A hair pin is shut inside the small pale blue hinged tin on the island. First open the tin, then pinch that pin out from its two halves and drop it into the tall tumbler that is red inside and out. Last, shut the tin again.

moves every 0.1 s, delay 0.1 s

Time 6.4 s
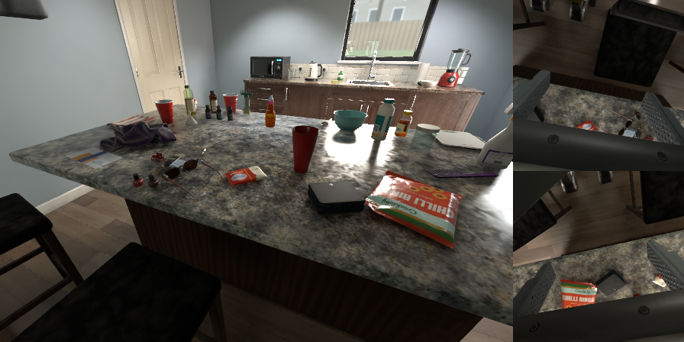C529 R513489284500600500408500539110e555469237 L454497291500600500408500539110e407476249

hold
L499500501
L497499503501497498500
L493498508502493495500
L488496514504488492500
L483495520505483489500e484513502
L478495525506479487500e480518505
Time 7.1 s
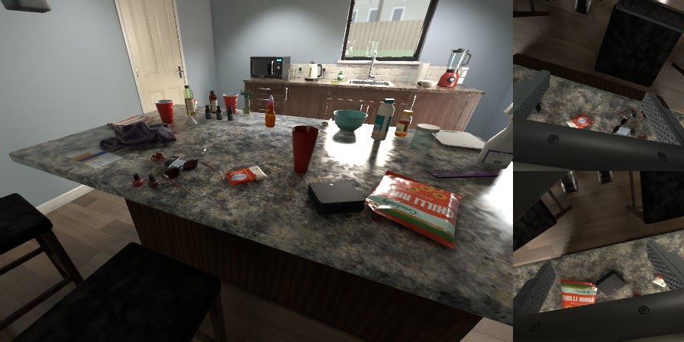C529 R513489284500600500408500539110e555469237 L450495296509599505404507526110e402480249

L471496531505475484500e477521505
L465497536504471481500e475525506
L460501541503468478500e474530509
L455507545501465476500e475534511
L452514549498463475500e476538515
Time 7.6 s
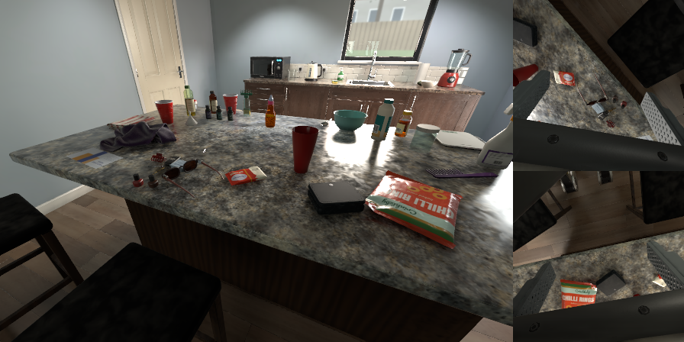C529 R513489284500600500408500539110e555469237 L431494315536590524412542476110e388496254

L451522553494462474500e479540519
L452531557491462473500e483542523
L456541560488462473500e487544526
L463550562486463474500e492544530
L472557563484465476500e497542534
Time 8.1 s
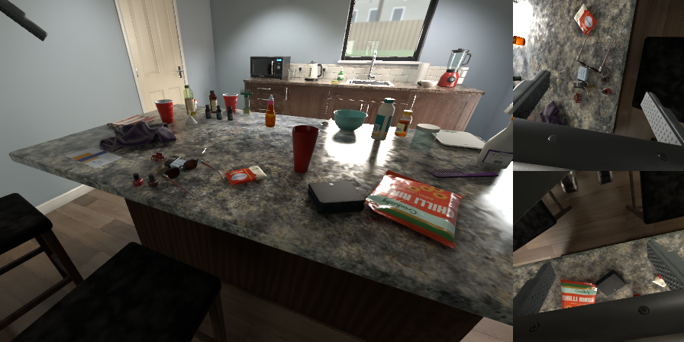C529 R513489284500600500408500539110e555469237 L406511346553572544480561424110e380519267

L483561563482467478500e504541537
L495564562481469480500e509534538
L500500500500500500500e500500500
hold
hold
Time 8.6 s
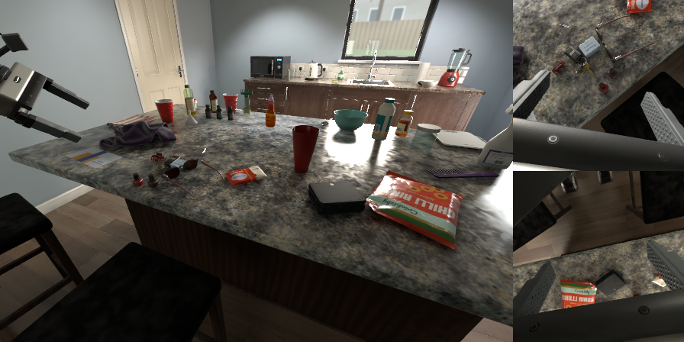C529 R513490285500600500408500539110e556469236 L400528364554568550520547414110e381528275

hold
L500502503
R500500499500500500463 L501498499500500500470
R499505502499503504500 L503500501499498500500
R496515511496507509500 L505507509498496499500
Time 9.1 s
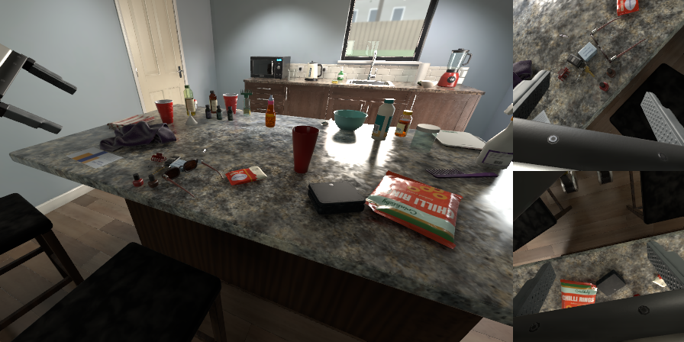C529 R513490285499600500408499540083e556469238 L400528364554568550520547414090e381529277

R494524518494510514500 L510512517496492498500
R493529522493513518500 L514515522494488497500
R493531524492515520500 L516518526493487496500
R492532525492516520500e526515514 L517519529492486496500
R491531526492516520500e525516513 L517520530492485496500
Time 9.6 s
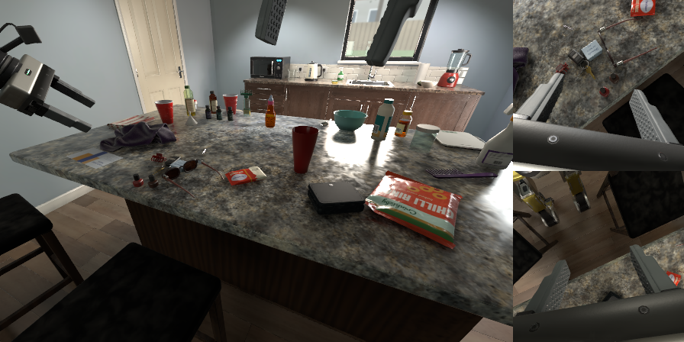C529 R509504295468594491424479561073e569476246 L407536375548571552538537415080e386539289

R492530525492515520500e526519514 L518519528493484496500
R493530525492515520500 L518519528493484496500
R493530526492515520500 L518521528492485496500
R493530527492515521500 L517522528492485496500
R493530527493516520500 L516523527493486497500
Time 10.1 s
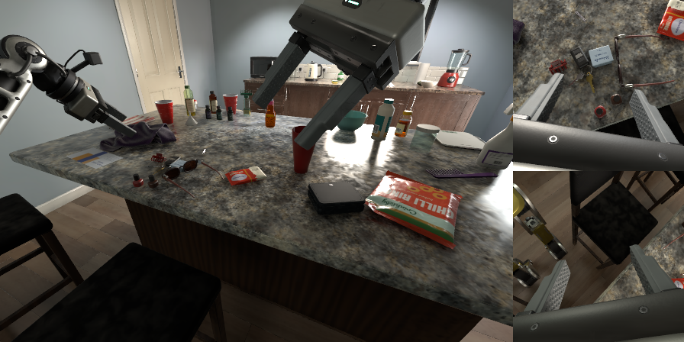C529 R505521310432573493456468584073e584490254 L417547391538576553564520426080e397545302

R494529527493516520500e520530513 L516524526494487497500
R494528528492515520500e518533512 L516525525494488497500
R495529528492515520500e516538514 L516525524495489497500
R495529528492516520500 L516526524495490497500
R496528528492516520500 L515525523495490498500
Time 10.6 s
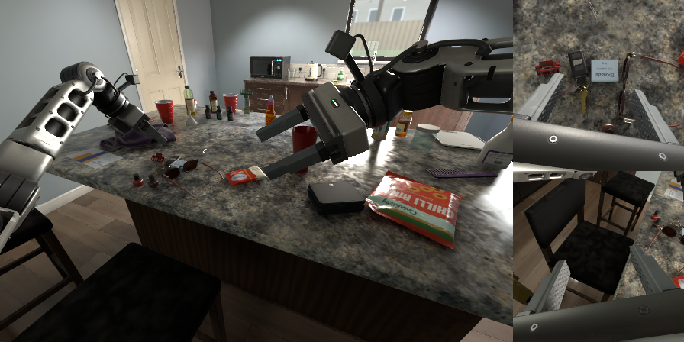C529 R502538325409542508496472596073e593510262 L426561405530580552581507442080e410548312

R496528528492515520500 L513523521495491498500
R496529529493515520500 L510519516496492498500
R497528529493515520500 L508514511498494499500
R498525525493514518500 L505507507499497499500
R499520520494511514500 L501503503
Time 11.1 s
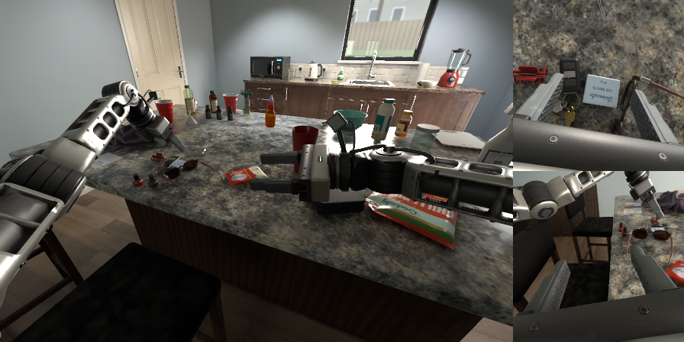C529 R500554341406508532531492595073e595540267 L432571414526583550588501453080e420546318

R499512512497507508500
R500505504499503503500
R500501500
hold
hold
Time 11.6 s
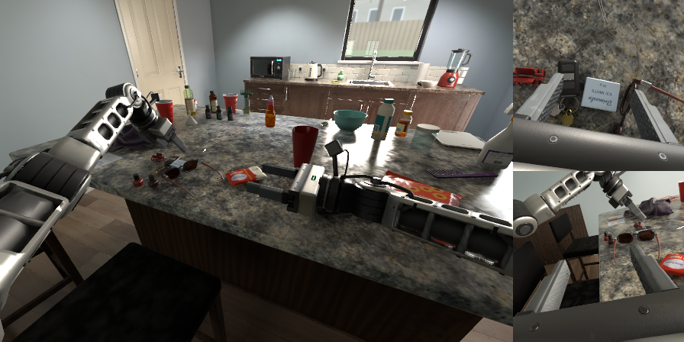C529 R500558345408500540540500592073e594548267 L432571414526583550589500454080e420546318

L502505503
L505513508
L507518511500499501500
L506519510
L506517507500500500500
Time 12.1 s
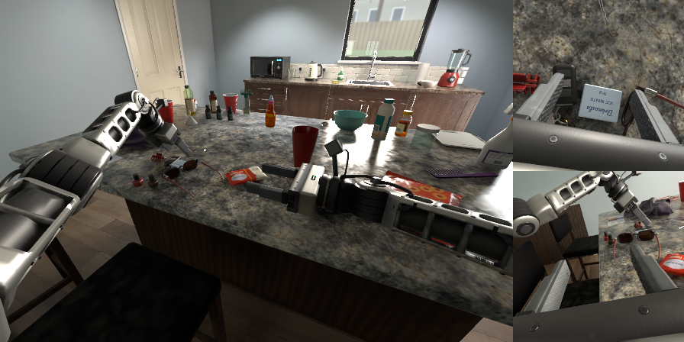C529 R500558345408500539539500592073e594548267 L435578418525583550589500454080e426546320

L507513504
L507509501
L506506498
L505503498
L502501499500500500481
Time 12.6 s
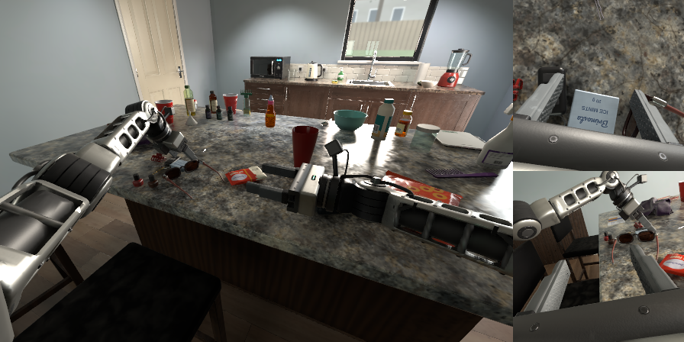C529 R500558345408500539539500592073e594548267 L438583419525583550589500454080e427548320

L500502500
L499504500
L500505500
L500504500
hold
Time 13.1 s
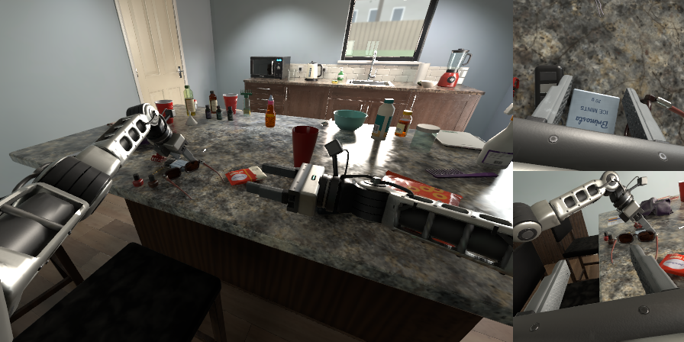C529 R500558345408500539539500592073e594548267 L438585419525583550589500454061e427549320

hold
L500501500500500500482
hold
hold
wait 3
L500490500
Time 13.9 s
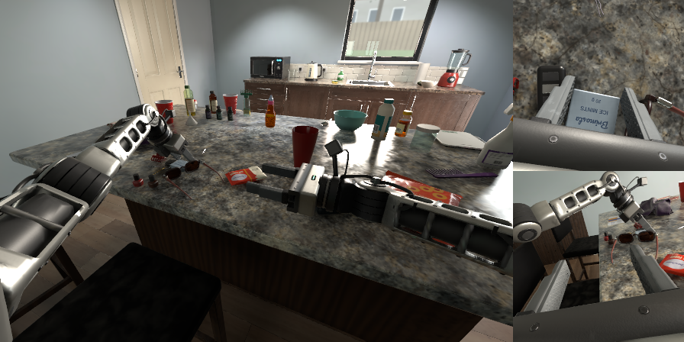C529 R500558345408500539539500592073e594548267 L438585419525583550589501454056e426549320

L501478499500501500500
L505466494500505500500
L510462488500509500500
L516461481500513500500
L520462475500516500500
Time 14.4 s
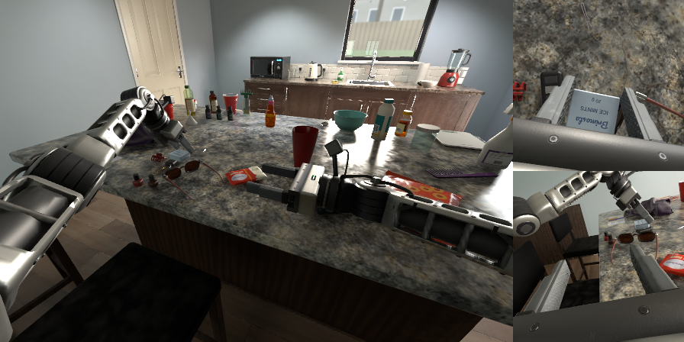C529 R500558345408500539539500592073e594548267 L441570415530583547584501446056e424544319

L525470470500520499500
L528478466499525499500e496504497
L530487462499527500500
L533492459500527500500
L533496457500527500500
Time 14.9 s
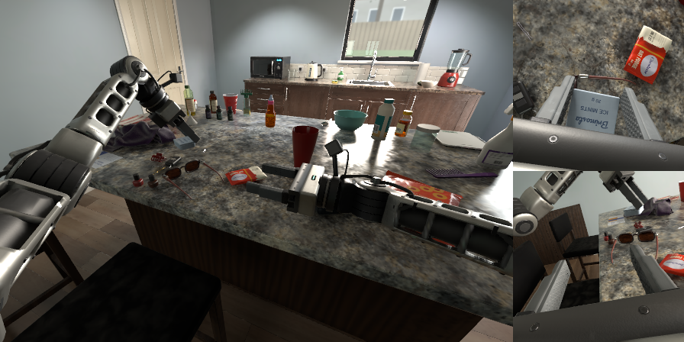C529 R500558345408500539539500592073e594548267 L456557396547583531554501416056e419547317

L534496456499527499500
L534496456499527499500
L533496455499527500500e496499498
L533497455499527500500e495495498
L532496456500526499500e497493500
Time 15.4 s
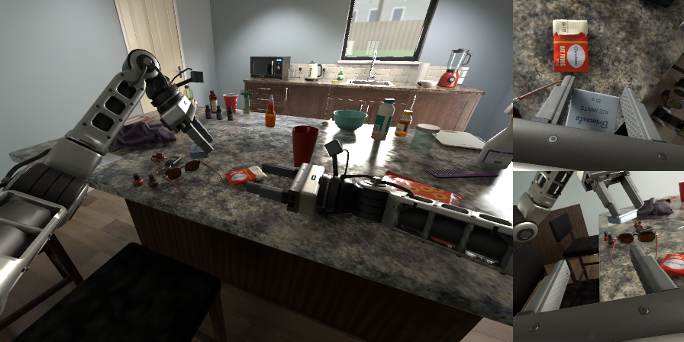C529 R500558345408500539539500592073e594548267 L474554372555583504506501400056e417549316

L531496457500526499500e499491501
L529496460499524500500e505494503
L523497468499519500500e507495504
L516498478499514500500e505494503
L508499488500508499500e501496501
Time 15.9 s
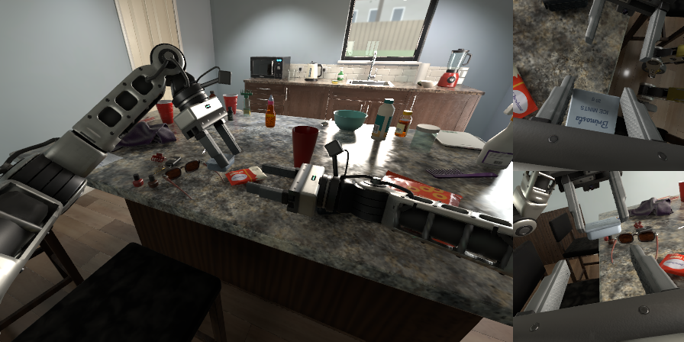C529 R500558345408500539539500592073e594548267 L488553351552583480464500407056e419545317

R500500500
L500500500
hold
R499500501
R491500503
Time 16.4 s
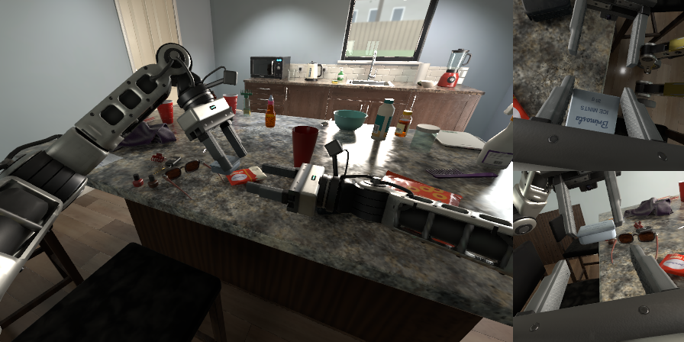C529 R500558345408500540540500592073e594548267 L490552350552583478460501408056e419545317

R482500506
R476500509
R475500511
R478500510e480498510
R483500507e484498508
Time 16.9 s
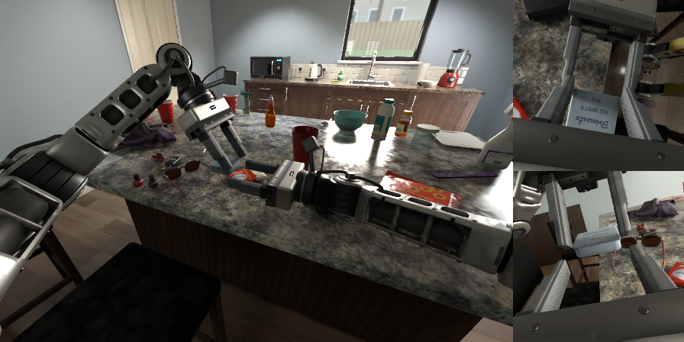C529 R488558350408500539539500592073e584548273 L490552350552583478460501408056e419545317

R490500503e492500503
R497499501e498501500
Re500500500
hold
hold
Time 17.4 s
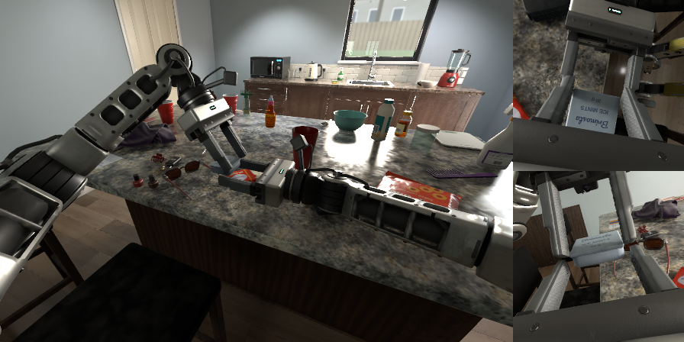C529 R485558351408500539539500592073e581548274 L490553350552583478460501408056e419545317

R500500500500501500469
hold
R500500500500500500500
hold
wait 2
L501497501
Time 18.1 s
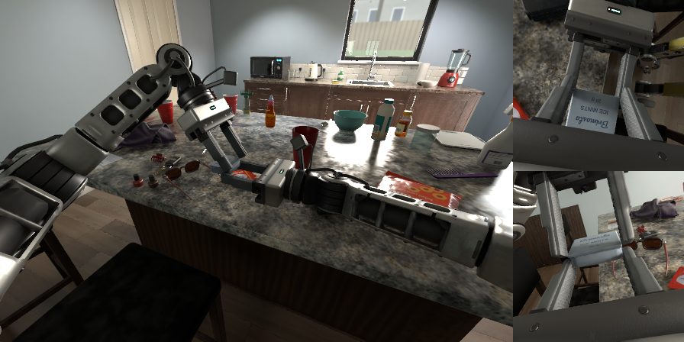C529 R485558351408500540540500592055e581548274 L490552349552583478460500408056e419545317

L501495501
L500493501
L499491501e500493501
L498489501e499489501
L497487502e498489500
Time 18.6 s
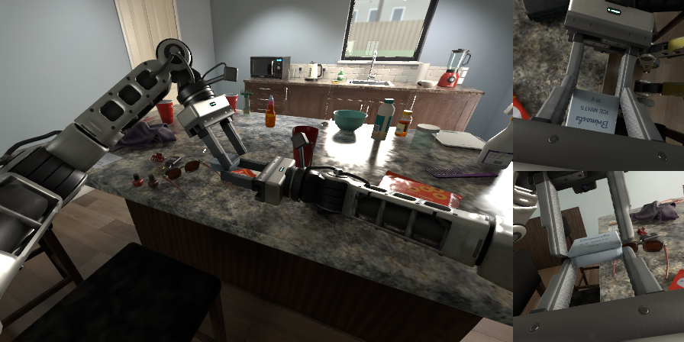C529 R485557351408500540540500592055e581548274 L489549350551583478460500408056e419542318

L497490502e499492500
L495492503e499494500
L492491505e497491499
L489491506e496490499
L487492506e496492499
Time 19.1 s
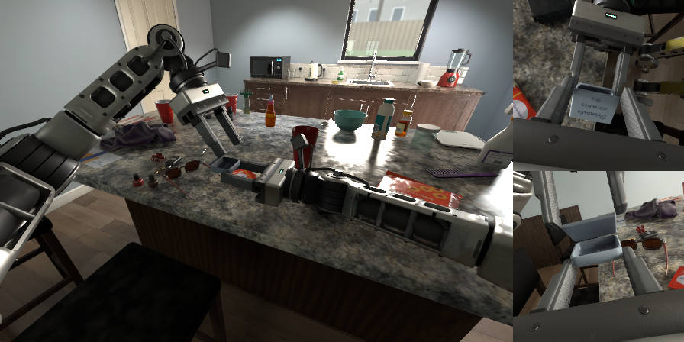C529 R485558351409500541541501591055e581548274 L486544351552583478460500408056e418538317

L487494506e497495498
L487497507e497496498
L487499507e495495497
L487500506e494494497
L489501505e494494497
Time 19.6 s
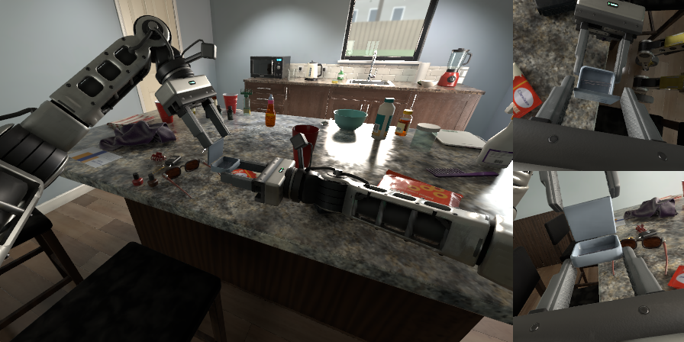C529 R485558351409501541541501591055e581548274 L479542354552583478460500408056e415534316

L491503504
L493504504
hold
L499502501500500501514
hold
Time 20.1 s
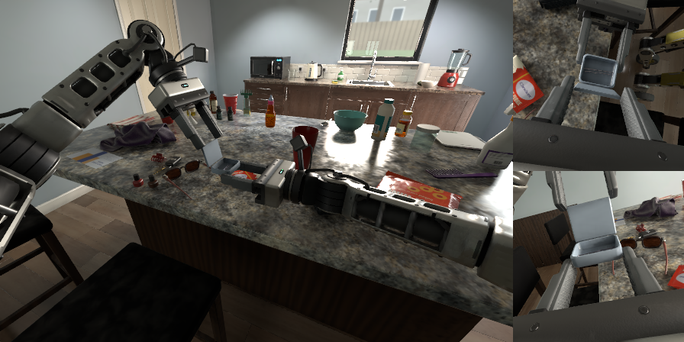C529 R485558351408501540540500592055e581548274 L476543356552583478460500408069e414534315

hold
hold
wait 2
L503499498502499504500
L507498496504499510500e505488502
L510498495507500516500e509479503
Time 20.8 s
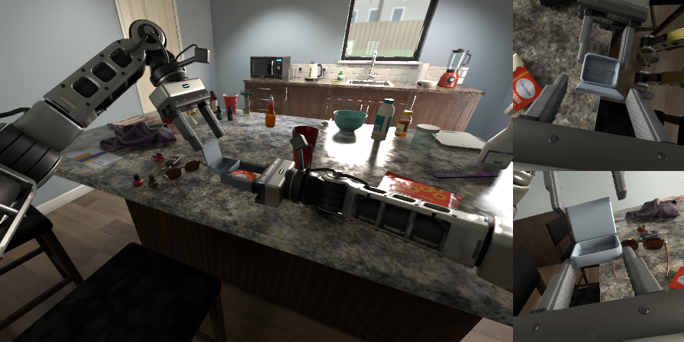C529 R485558351408500540540500592055e581548274 L477543355548586480461500408070e415532316

L511498494509501520500e514476504
L510499494509500522500e516474503
L510500495509498522460e516473501
L507502497507491519460e515470499
L505503498505481516460e512471496
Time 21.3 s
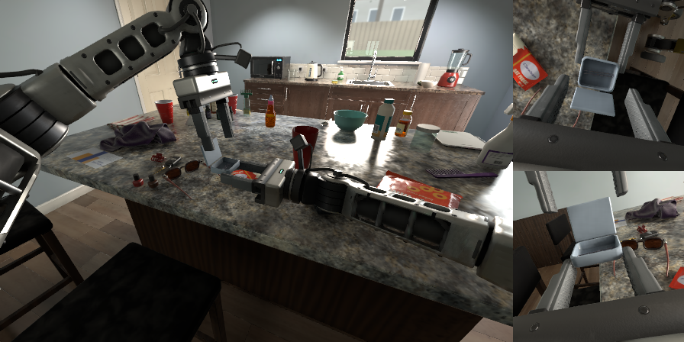C529 R485558351408500540540500592055e581548274 L482543352511599495463500407038e423517317

L502504499502466509500e506475494
L501505499501454503500e500486495
L499506500500447500500e498495497
L500508500500445499500
L500510500500445499500
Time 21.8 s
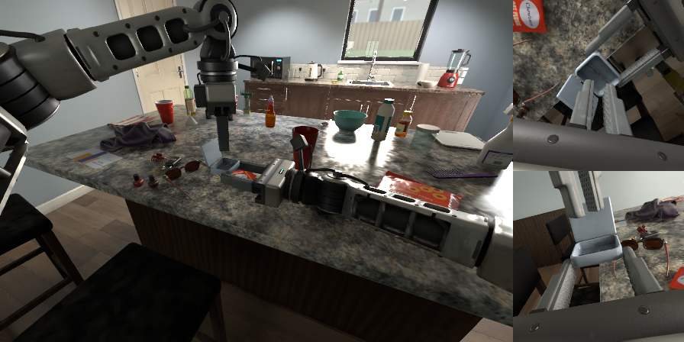C529 R485558351408500540540500592055e581548274 L483546352500600500539500408013e424510315

L500512500500447500500
L500511500500455500500
L500509500500465500500
L500505500500481500500
L500502500500494500500
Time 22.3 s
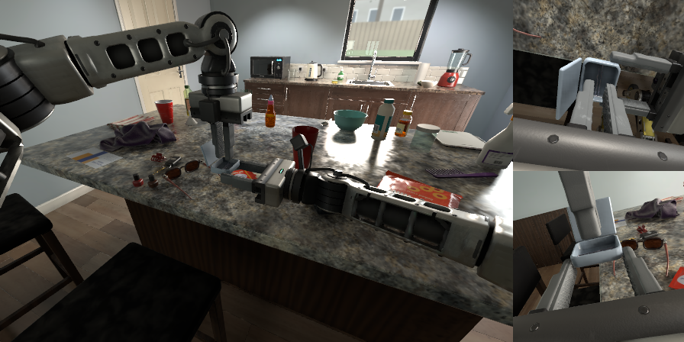C529 R485558351408500540540500592055e581548274 L483551352500600500594500466013e423511315

hold
hold
L500506500e499499499
L500512499
L500512499
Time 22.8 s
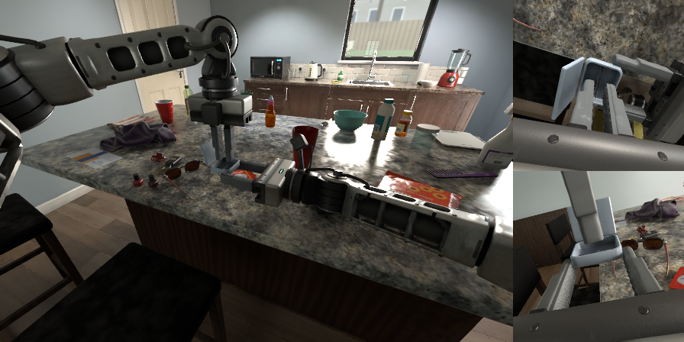C529 R485558351408500540540500592055e581548274 L483553352500600500595500468013e423511314

R500500500 L500511500
L500507500
L500502500
hold
L500501500499500500487
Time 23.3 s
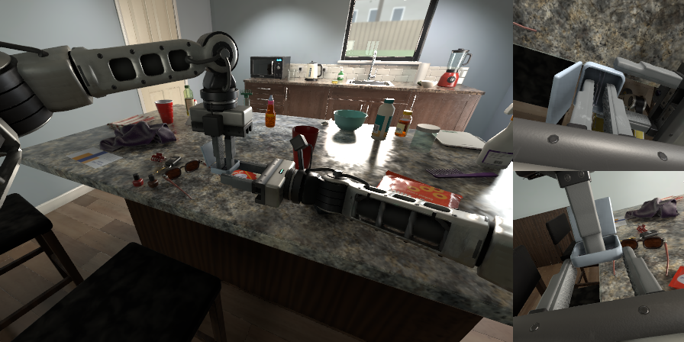C529 R485558351408500540540500592055e581548274 L483557352500600501595500468013e422512315

hold
hold
hold
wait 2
L500491500
L500480500
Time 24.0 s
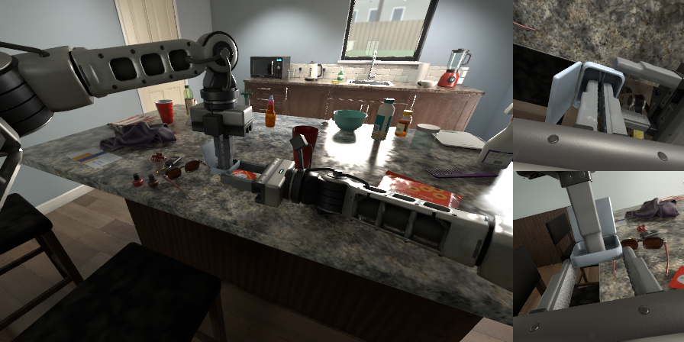C529 R485558351408500540540500592055e581548274 L483555352500600499595500468005e423512315

L501471501
L504469504501500499500
L517474518507500496500
L529483532513500493500
L537492539517500491500
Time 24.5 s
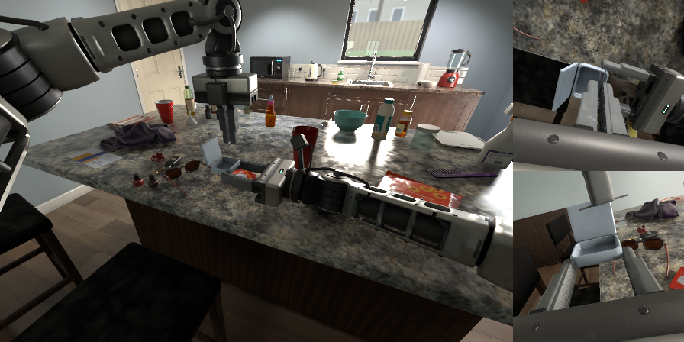C529 R485558351408500540540500592055e581548274 L490541359506599509595497468005e430507315

L540498542518500491500e522498505
L540500544518500491500
L540501544518500490500
L540501544518500490500
L540500543518500490500
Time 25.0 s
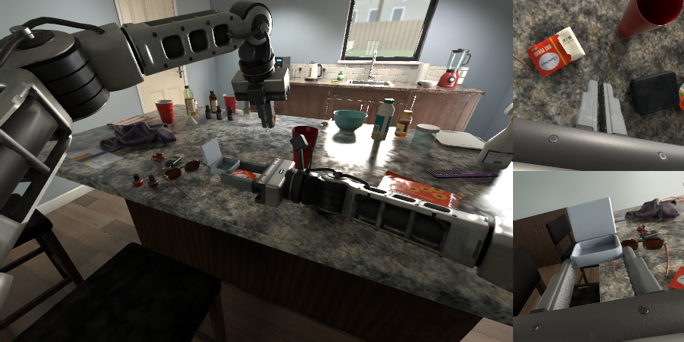C529 R485558351408500540540500592055e581548274 L512541383522589541594492467005e444508319

L541500543519500490500
L540500543519500490500
L539502541516501491500
L536504538513501493500
L529505531509500495500
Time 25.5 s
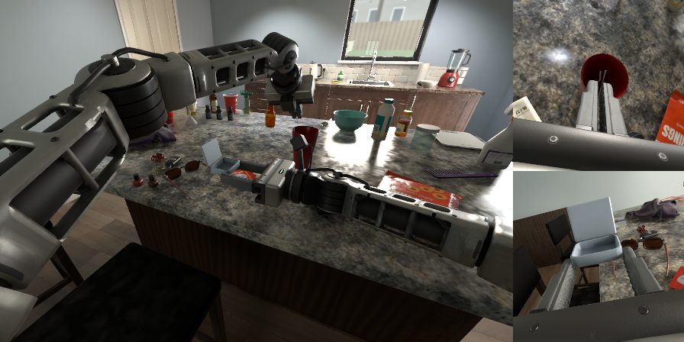C529 R485558351408500540540500592055e581548274 L534542405536568564592487462005e463516320

L520505521506500496500
L510503511
hold
hold
hold
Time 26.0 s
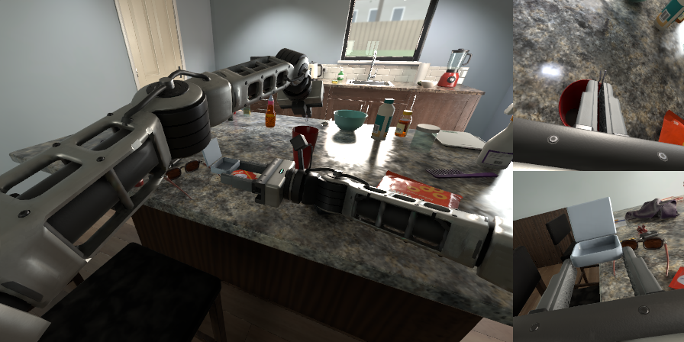C529 R485558351408500540540500592055e581548274 L539543411538563567591486462005e473520319

L501508501
L503517503499499501500
L504524503
L504525502499500500500
L501522502
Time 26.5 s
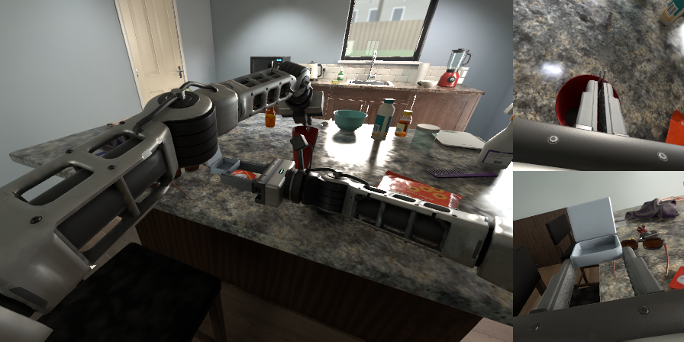C529 R485558351408500540540500592055e581548274 L540552412537565567592486463005e476525319

L501516500
L500509499
L500503500500500500510
L500500500500500500509
hold
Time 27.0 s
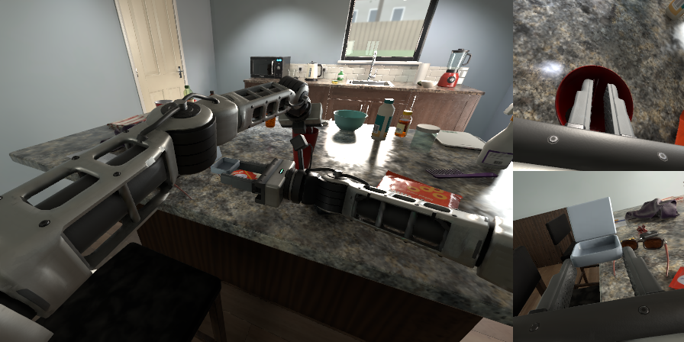C529 R485558351408500540540500592055e581548274 L541557412537565567592486462014e475527319

hold
hold
hold
hold
hold
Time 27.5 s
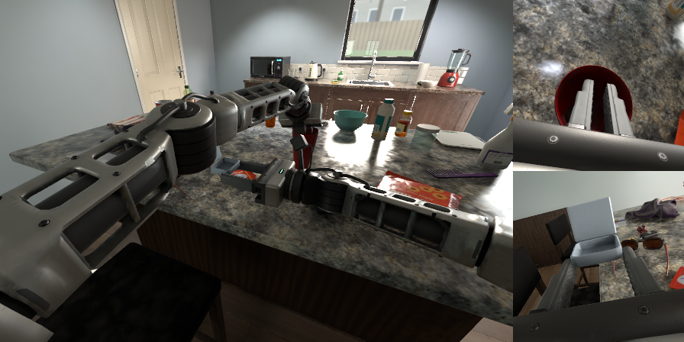C529 R485558351408500540540500592055e581548274 L541557412537565567592486463014e475527319

hold
L499488498
L496476495500501500500
L487469487500505501500
L478469481500510502500
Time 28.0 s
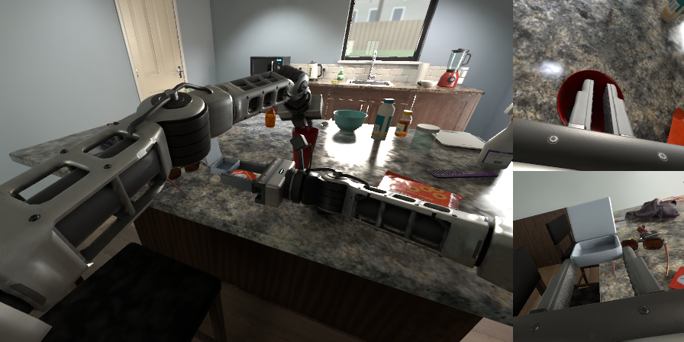C529 R485558351408500540540500592055e581548274 L538548409539565565590486460014e468522321

L470474477500514503500
L468481474500517504500
L470488474500522505500
L473492474500526505540
L473494474500527506540e466503496
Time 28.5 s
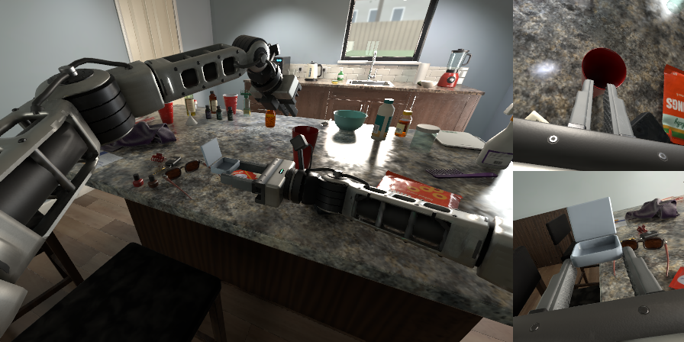C529 R485558351408500540540500592055e581548274 L522538396555568549571493430031e440518321

L472496473500527506540
L472496473500527505522
L471496473500528506500
L470496473501528506500
L470496472500527506500
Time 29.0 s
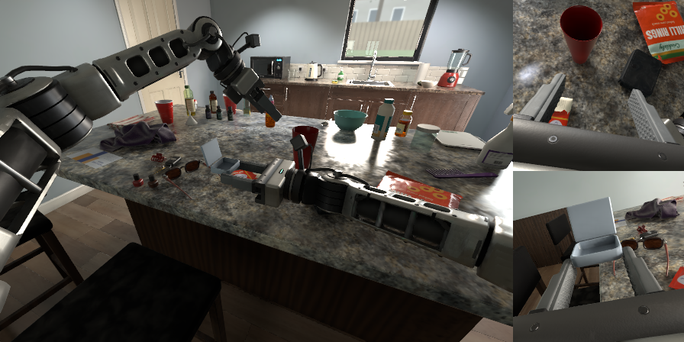C529 R485558351408500540540500592055e581548274 L506535381565574519528500404076e427520319

L470497472500527506500
L470496473500527505500
L469497474500527505500
L469499474500526506500
L466502472500521505500
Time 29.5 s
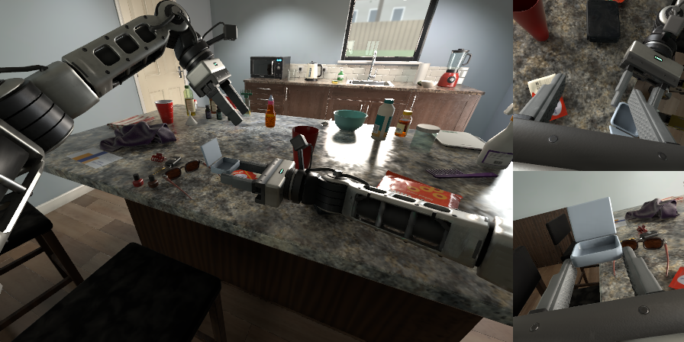C529 R485558351408500540540500592055e581548274 L489534366558581489479501402076e423520317

L463505471500516504500
L470513477500512502500
L482521485500508501500e480509491
L492523493
L497518498499501501500
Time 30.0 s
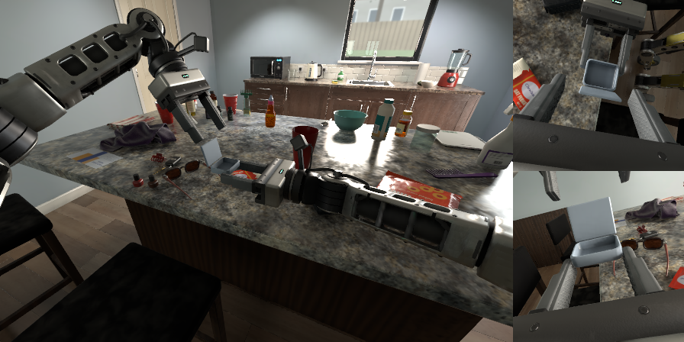C529 R485558351408500540540500592055e581548274 L476541356552583479460501408076e411525312

L499511500
L500504500500500500467
hold
hold
hold
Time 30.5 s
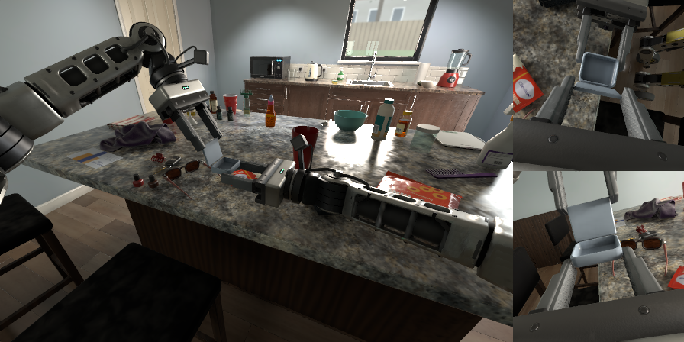C529 R485558351409500541541500591055e581548274 L476544356551583478460500408056e410526312

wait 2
L503499500
L506498499
L510497496
L513497494
L515499494
